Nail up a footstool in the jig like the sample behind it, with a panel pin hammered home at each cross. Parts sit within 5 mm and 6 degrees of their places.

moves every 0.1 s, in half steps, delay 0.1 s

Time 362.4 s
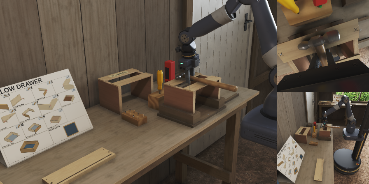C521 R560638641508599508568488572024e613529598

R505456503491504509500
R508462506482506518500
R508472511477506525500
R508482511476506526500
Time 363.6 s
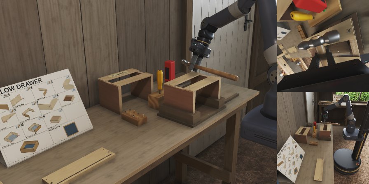C521 R564625647460586468566551555024e627527607

R509484513477506529500
R509484513480506528500
R511484514480508528500
R511482514479508530500
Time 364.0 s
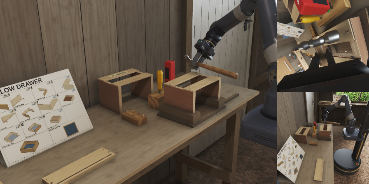C521 R566622650441569457555573541024e629530614

R511482514479506530500
R511482514481506531500
R511482514481506531500
R511482514481506531500
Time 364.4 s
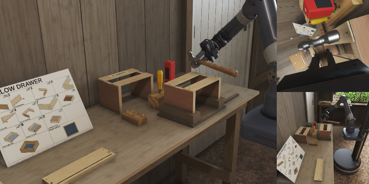C521 R568619653426546452538589526024e632534622

R510482516481508531500
R512480517481508531500
R513482515484506528500
R510484511487504523500
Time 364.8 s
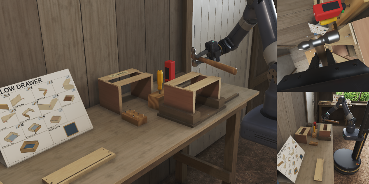C521 R570615657415520451517598511024e634539631

R506490505491502514500
hold
hold
hold
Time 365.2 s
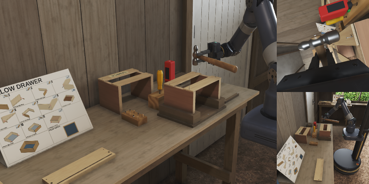C521 R571613659413507452506600504024e635542635

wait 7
R499498497
hold
hold
hold
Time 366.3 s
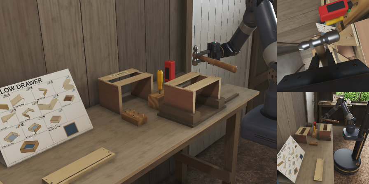C521 R571613658413508452507600504024e634542635

R520420490484500528500
R535356481472500551500
R530394483482500538500
R509486491496500509500
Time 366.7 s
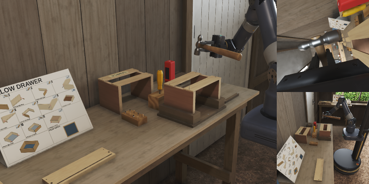C521 R576594656414481453483598491024e637539631

R478642490518500462500
R466746484537500431500
R492570494512500479500
R527326513475502543500
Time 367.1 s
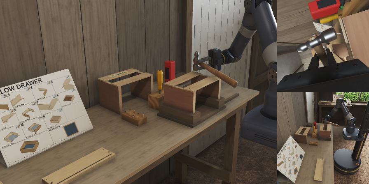C521 R572620654412507452506600505025e634544637

R534296516468500553500
R518412504487498523500
R486596493513500473500
R464746483537500431500
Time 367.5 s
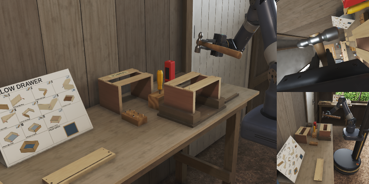C521 R575597656413484453486599493024e637539632

R485620490518500467500
R522352510479500539500
R535282514464498556500
R525384503484498530500
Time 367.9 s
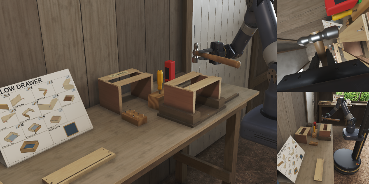C521 R574602656413488453489599495024e635542635

R492560494508500484500
R467726485532502438500
R479658488523500456500
R515402505488500525500
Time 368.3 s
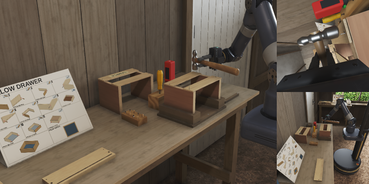C521 R571623654412509453508600505026e634544637

R534280512466500557500
R529352505481498540500
R499524497504498497500
R470698488528500447500
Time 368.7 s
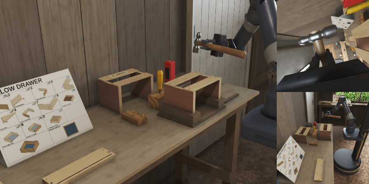C521 R576596656414483453485598492023e637539632

R473696487528500445500
R508456502495500511500
R533286514469502556500
R529330509479500545500
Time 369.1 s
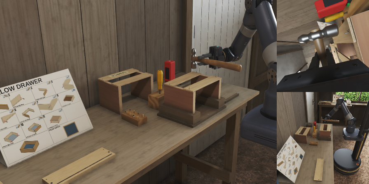C521 R573608655412494453495600496023e634544637

R505488498499498506500
R477666489523500456500
R470726484534500438500
R499516497504500495500
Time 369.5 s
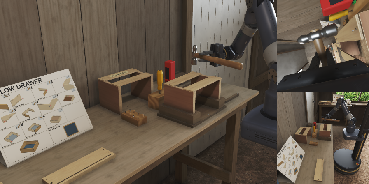C521 R572619654412505452505600502023e635543636

R529298514472502551500
R531310510474500545500
R512448499494498513500
R479632492520500463500
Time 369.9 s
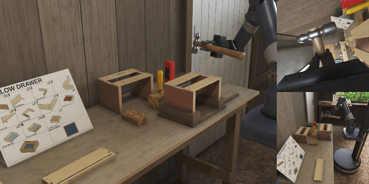C521 R576596656414481453484598491023e637540633

R467742485536502433500
R493570492511500481500
R525324512476500546500
R519352520481498531500
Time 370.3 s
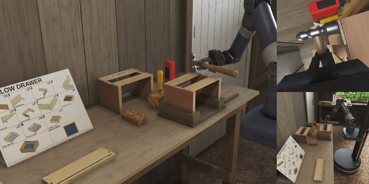C521 R572615655412501453501600499024e634545638

R487534518514498480500
R475590515517500468500
R490542506
hold
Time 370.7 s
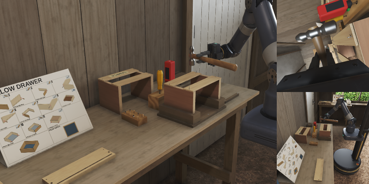C521 R571615658413507452507600502023e634543636

hold
R501496498502500501500
hold
hold
R531418481484500534500
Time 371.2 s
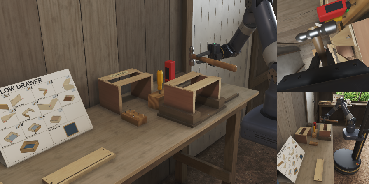C521 R571615658413508452507600503023e634543636

R557352468469500561500
R547390476479500545500
R514484489495500511500
R478640490520500463500
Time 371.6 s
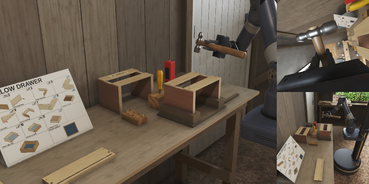C521 R579595654415476454478597489023e638540633

R466746484536500433500
R492570494511500481500
R526324515474502545500
R535294510469498552500
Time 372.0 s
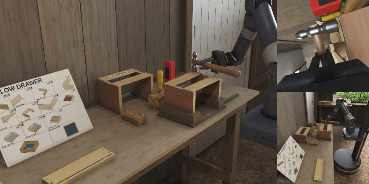C521 R575615653412495453495600498023e635546639

R520412500490498522500
R486598493515500474500
R464744483536502433500
R485620490518500467500
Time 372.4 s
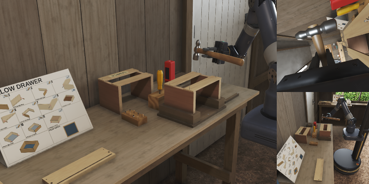C521 R576613653412494453494600497023e637543635

R522352510480500537500
R535282514467498555500
R523382502486498533500
R492562494509500486500
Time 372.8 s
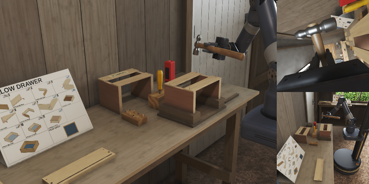C521 R579596654415477453480597489023e638541634

R466728484534502438500
R479664488524500454500
R515402505488498525500
R533280514466500557500
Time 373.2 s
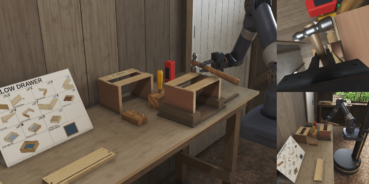C521 R575621652412501452501600501023e635547640

R526356506479500539500
R497526496503500493500
R470698488528500445500
R474698485530500446500
